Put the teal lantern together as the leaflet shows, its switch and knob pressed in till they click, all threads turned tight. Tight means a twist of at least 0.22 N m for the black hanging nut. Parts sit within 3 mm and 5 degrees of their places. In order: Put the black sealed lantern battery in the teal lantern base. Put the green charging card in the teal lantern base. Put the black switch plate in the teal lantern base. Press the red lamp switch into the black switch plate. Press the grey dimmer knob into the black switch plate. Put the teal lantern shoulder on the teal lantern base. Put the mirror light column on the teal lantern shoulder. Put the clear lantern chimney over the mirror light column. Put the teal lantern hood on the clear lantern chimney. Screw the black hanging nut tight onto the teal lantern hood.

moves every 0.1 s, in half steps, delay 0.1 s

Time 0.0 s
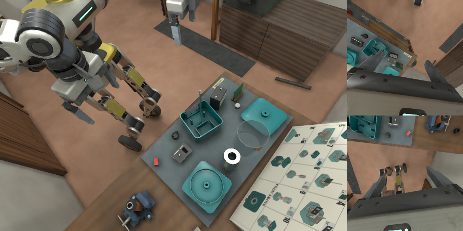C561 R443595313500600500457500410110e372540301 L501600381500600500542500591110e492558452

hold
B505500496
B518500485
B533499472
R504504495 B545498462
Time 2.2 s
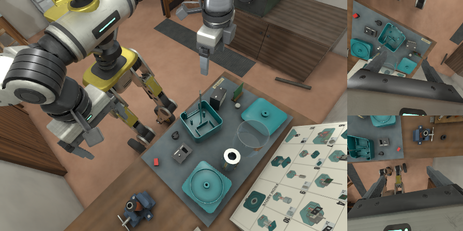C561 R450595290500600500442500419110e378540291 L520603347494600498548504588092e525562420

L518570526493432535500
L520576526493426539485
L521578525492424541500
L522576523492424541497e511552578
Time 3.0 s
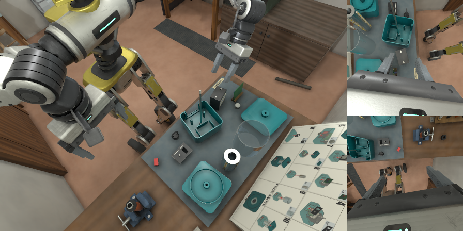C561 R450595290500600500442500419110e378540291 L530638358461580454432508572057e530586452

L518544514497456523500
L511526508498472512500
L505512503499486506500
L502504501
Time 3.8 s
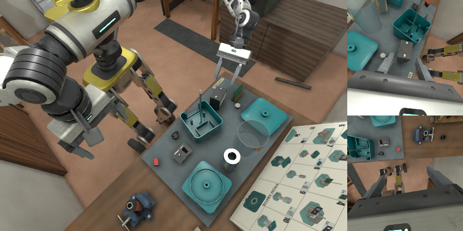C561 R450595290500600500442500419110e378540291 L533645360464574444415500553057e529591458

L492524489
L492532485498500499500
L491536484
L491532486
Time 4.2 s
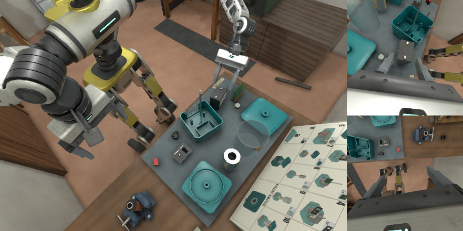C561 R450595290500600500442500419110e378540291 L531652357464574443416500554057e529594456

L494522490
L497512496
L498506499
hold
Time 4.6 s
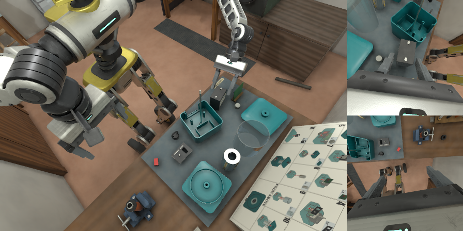C561 R450595290500600500442500419110e378540291 L530655356464574443416500553057e529595454

hold
hold
L500500500500500500460
L500500500500500500460
L500500500500500500460
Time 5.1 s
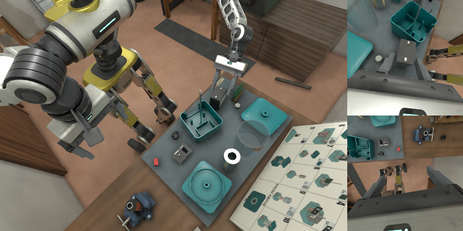C561 R450595290500600500442500419110e378540291 L530655356464574443415500553042e529595454

L500500500500500500490
L500500500500500500490
L500500500500500500490
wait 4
L500494500
L500488500
L500476500
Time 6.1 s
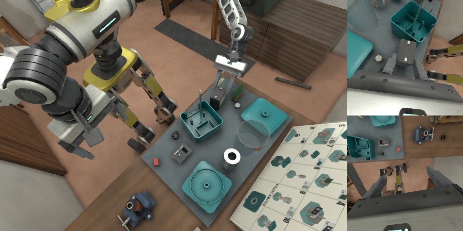C561 R451595290500600500442500419110e378540291 L530654356464575444416500554043e529595454

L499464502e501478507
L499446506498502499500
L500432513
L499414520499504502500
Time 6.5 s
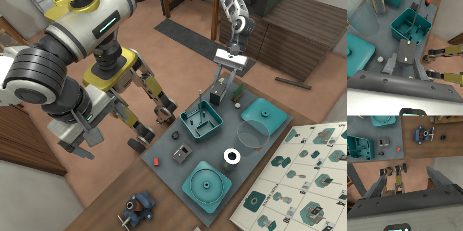C561 R451595290500600500442500419110e378540291 L530643358464575444416501554043e529589457

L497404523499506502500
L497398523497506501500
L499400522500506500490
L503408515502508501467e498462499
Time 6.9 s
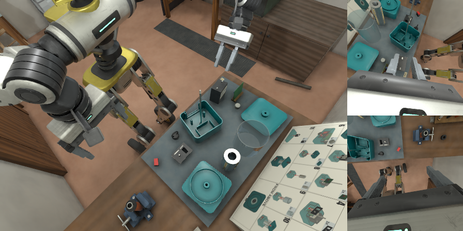C561 R450595290500600500442500419110e378540291 L529621363462574445418501558033e528583462

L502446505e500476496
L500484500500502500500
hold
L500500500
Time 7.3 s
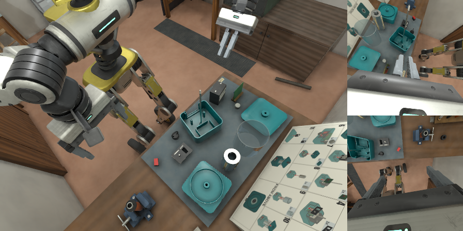C561 R450595290500600500442500419110e378540291 L530614364460574446420500560000e528579461

L500500500500500500514
L502510501
L504522502500498500540
L506540506500498500531
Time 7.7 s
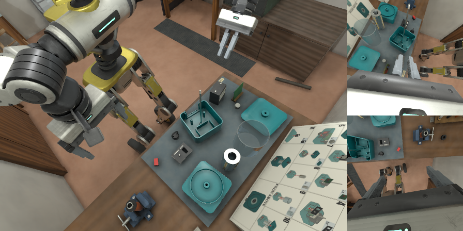C561 R450595290500600500442500419110e378540291 L530616364460574446420500559040e528580461

L508556506500498500532
L508568506
L509572509500496500500
L509574509
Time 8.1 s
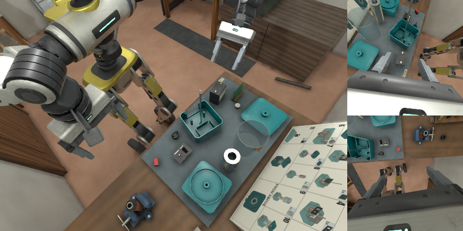C561 R450595290500600500442500419110e378540291 L532631365461574445418500558072e528586463

L510574507500498500500
L508560506500498500500
L506542506500498500503e499506502
L503522504e500500500
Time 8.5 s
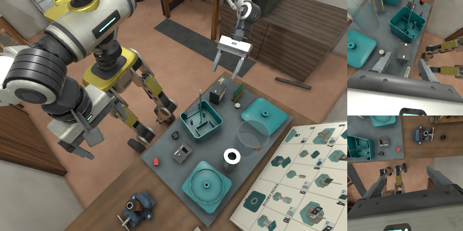C561 R450595290500600500442500419110e378540291 L534644367462574445418500557075e527590463

L503506499
hold
hold
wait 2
L496504498
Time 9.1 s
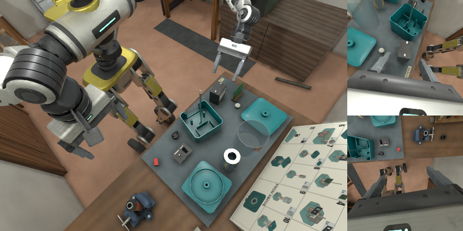C561 R450595290500600500442500419110e378540291 L534645367462574445418500557075e527590463

L494510494
L492522489
L491532484
L490536485
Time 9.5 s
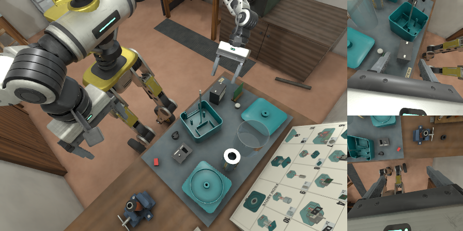C561 R450595290500600500442500419110e378540291 L532649365462574445418500557075e528592461

L490532488
L494522490
L498514495
hold
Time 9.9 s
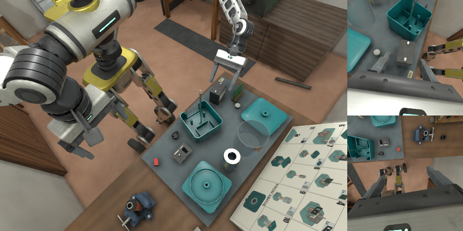C561 R450595290500600500442500419110e378540291 L531655363462574445418500557075e528594459

hold
hold
L500500500502500501460
L500500500502500501460
L498500499500500500460
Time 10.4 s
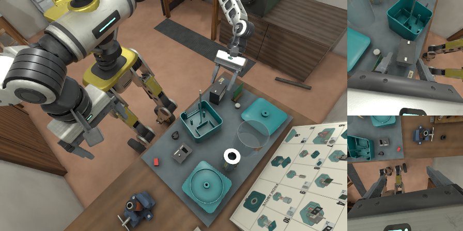C561 R450595290500600500442500419110e378540291 L531655363462574445418499557043e528594458

L498500499500500500490
L498500499500500500490
L500500500500500500490
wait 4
L498494499
L498488499
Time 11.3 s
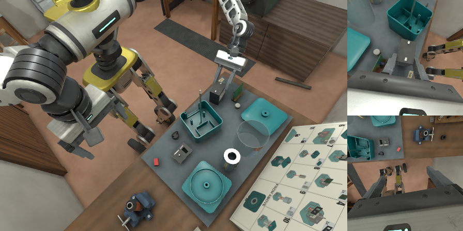C561 R450595290500600500442500419110e378540291 L531655363462574445418499557043e528594458

L500476500
L502464501
L502448501
L500438496
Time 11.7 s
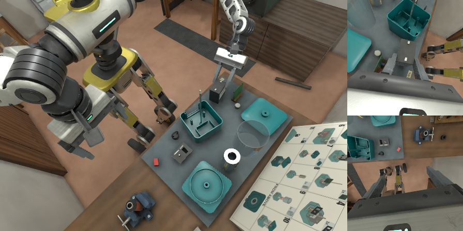C561 R451595290500600500442500419110e378540291 L531649363462575446418499557043e528591460

L499434481497504501500
L496438464497508501500
L496448439498512499500e515478438
L495460416498518499500
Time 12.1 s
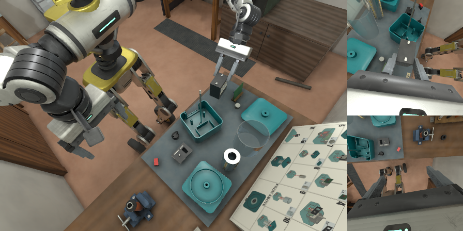C561 R451595290500600500442500419110e378540291 L530636357460574447420500560043e530587452

L493472403499522502500
L490480400499524502500
L476492405498528499500
L462500419498530499500
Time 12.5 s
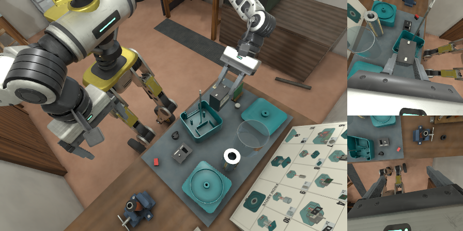C561 R451595290500600500442500419110e378540291 L527631333449575457435499576043e530587425

L452514441497526501500
L451522460497520501500
L465524481500514500500
L480520494
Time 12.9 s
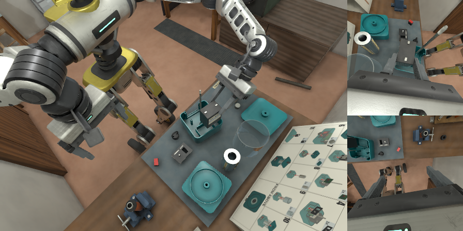C561 R451595290500600500442500419110e378540291 L518634324443574465447500585043e526590411

L491514500499502502500
L499506502
hold
hold
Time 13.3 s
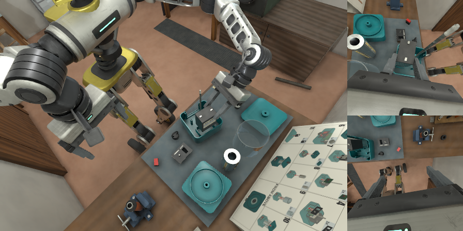C561 R451595290500600500442500419110e378540291 L517637323442574466449500586043e526591411

L499502502
L500508500
L500518500
L500524500
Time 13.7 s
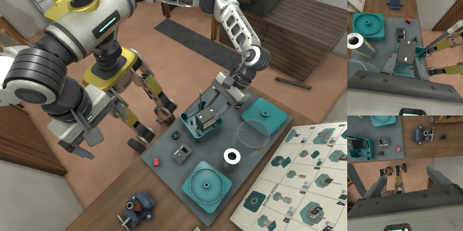C561 R450595290500600500442500419110e378540291 L516641323442574466449500586043e526592411

L500528500
L500526500
L499518502
L499510502
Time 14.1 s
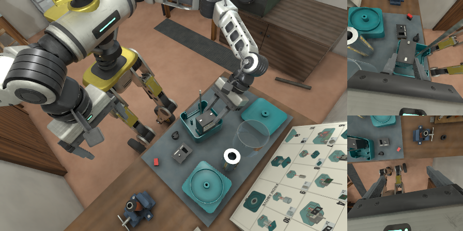C561 R451595290500600500442500419110e378540291 L516646323442574466449500586043e525595410

L500504500
hold
hold
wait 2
L500502500
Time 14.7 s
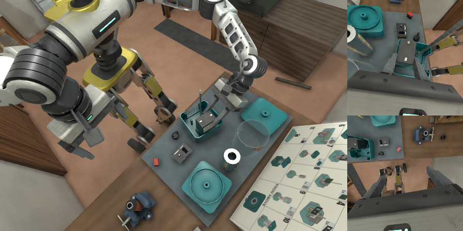C561 R451595290500600500442500419110e378540291 L516647323442574466449500586043e525596410

L500506500
L499508502
L499508502
L500508500
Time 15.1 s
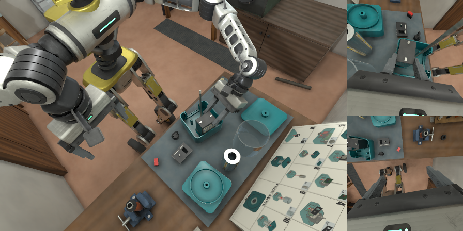C561 R450595290500600500442500419110e378540291 L516649324442574466449500586043e525597410

L500508500
L500508500
L502506501
L502506501e499498502
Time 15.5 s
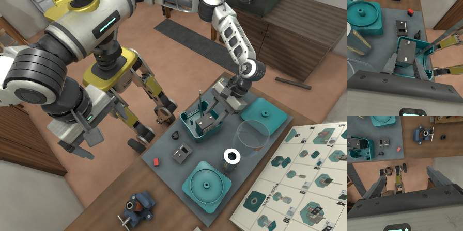C561 R451595290500600500442500419110e378540291 L516651323442574466449500586043e525598409

L500508500e499498497
L500508500
L500508500
L500506500
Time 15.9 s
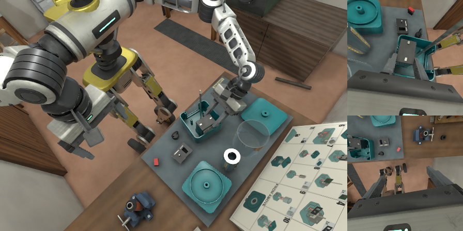C561 R451595290500600500442500419110e378540291 L516653323442574466449500586043e524598409

L499502502
L499500502
hold
L500500500499500502500
hold
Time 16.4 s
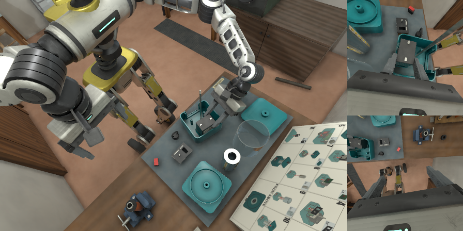C561 R450595290500600500442500419110e378540291 L516654323442574466449500586043e524599409

hold
L500502500500500500513
hold
hold
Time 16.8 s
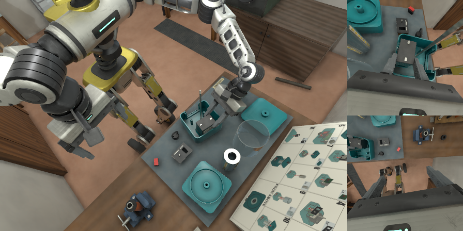C561 R450595290500600500442500419110e378540291 L517654323442574466449499586056e524599409

hold
hold
hold
L501498503
L504492505
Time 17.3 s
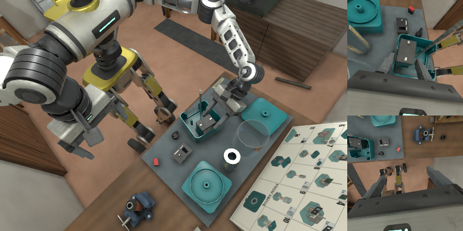C561 R450595290500600500442500419110e378540291 L516654324442574466449500586056e524599409

L512486507
L518480509
L523476517498498499500
L528474528498496499487
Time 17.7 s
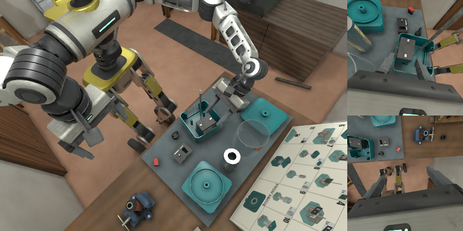C561 R450595290500600500442500419110e378540291 L520650326443574465448500586056e526597412

L539478546497494501500
L549482562496492503478
L560488575494488503500
L567494583494486503494
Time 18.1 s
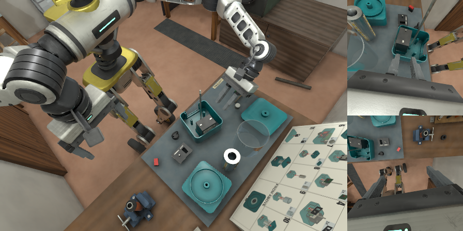C561 R450595290500600500442500419110e378540291 L533645341445572457441503581022e530596426

L571504583494484503500
L571512579492484502500
L566516571492486502500e499506554
L557520562495488502500
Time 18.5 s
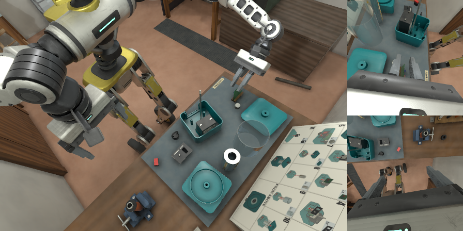C561 R450595290500600500442500419110e378540291 L546647357448568448433506574022e531597441

L542518545497490501500
L525512529499494502500
L513506514
hold
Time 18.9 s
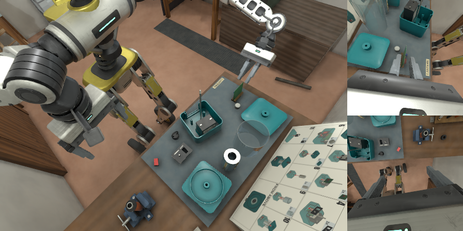C561 R450595290500600500442500419110e378540291 L553650364451567445429506570022e530599445

L499500497500500500500
L498500499
hold
hold
L501504498
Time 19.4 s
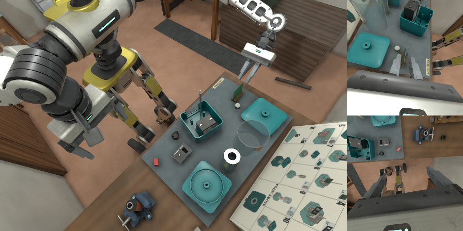C561 R450595290500600500442500419110e378540291 L553650364451567445429506570022e530599445

L497508496
L493516492497500501500
L490522490
L490526488
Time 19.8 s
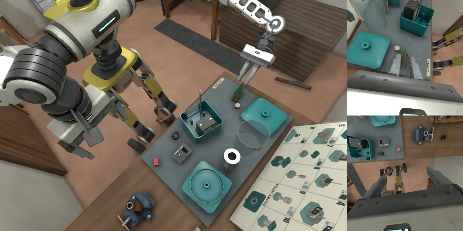C561 R450595290500600500442500419110e378540291 L551654362450566444429507570022e530601444

L490526488
L493520492
L496510495
hold
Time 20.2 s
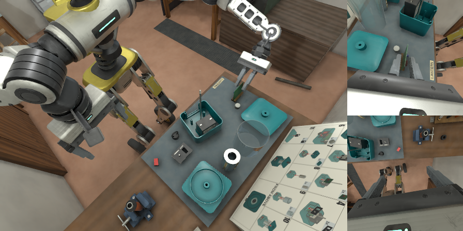C561 R450595290500600500442500419110e378540291 L550658360450566444429507570022e529603442

hold
L500500500
hold
L500500500500500500478
hold
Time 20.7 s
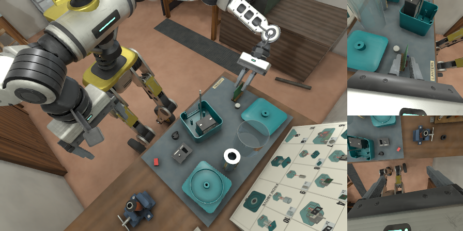C561 R450595290500600500442500419110e378540291 L550658360450566444429507570008e529603442

hold
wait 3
L499498502
L499492502
L500484500
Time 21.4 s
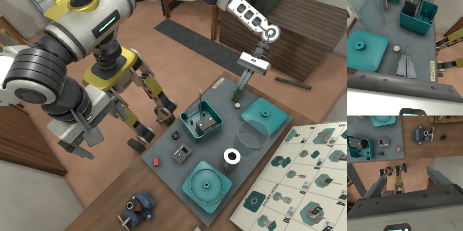C561 R450595290500600500442500419110e378540291 L550658360451566444429507570001e530603443

L498478499
L496474498
L491470495
L473464488502504501500
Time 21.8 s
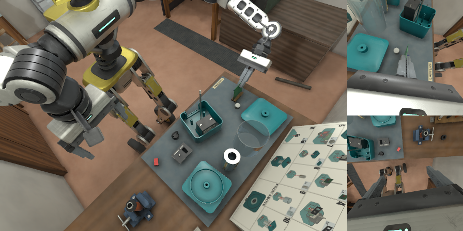C561 R450595290500600500442500419110e378540291 L549653360450566444429507570001e530600444

L457458479502506501500
L438452467502508501500
L424450460503512504500e504472493
L418456454503514504500
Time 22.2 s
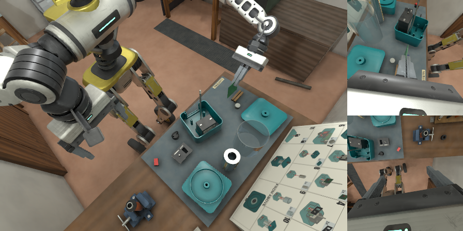C561 R450595290500600500442500419110e378540291 L538643354447567447433505574001e531595444

L415464450504514502500
L415474446504514502500
L416486444501514503500
L426500447501514503500
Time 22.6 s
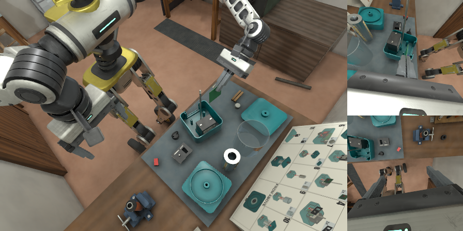C561 R450595290500600500442500419110e378540291 L519636343441567455441502581001e531593435

L438512455504512502500
L456522468502508501500
L476528481499506502500
L490528493
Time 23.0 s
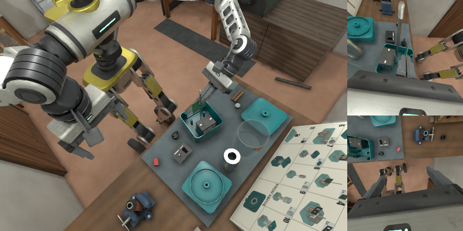C561 R450595290500600500442500419110e378540291 L507639334437567461448500585001e530596426

L496524498500500500500
L500520500
L502512501
hold
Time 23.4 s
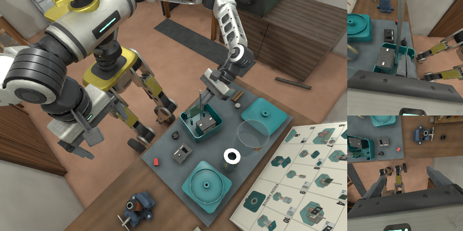C561 R450595290500600500442500419110e378540291 L506644333436567461449500586001e529598425

hold
L500500500
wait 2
L500502500498500504500
L501504503496500507500
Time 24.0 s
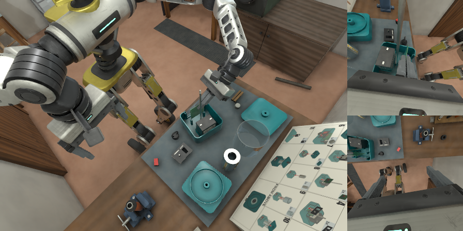C561 R450595290500600500442500419110e378540291 L507645333436566461448500586001e529598425

L501506503495502509500
L502506501495502509500
L502508501496500507500
L504508502497500505500
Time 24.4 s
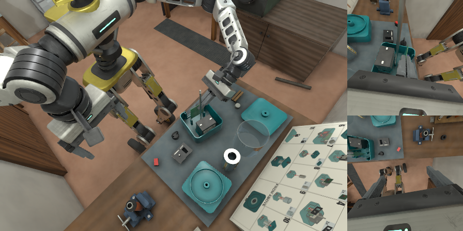C561 R450595290500600500442500419110e378540291 L507646334432561460449500586001e529602426

L504504502499500502500
L502502501501500498500
L500502500504500493500e503480499
L496502498507500488500e503476495
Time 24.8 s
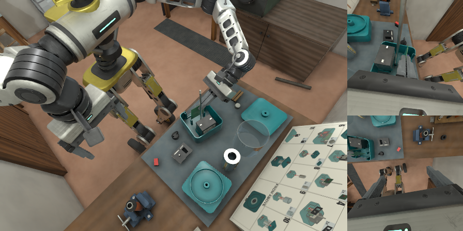C561 R450595290500600500442500419110e378540291 L507647334431560459449500586001e529601426

L497502496506500489500
L500502496506500494500
L501502494
L502504496
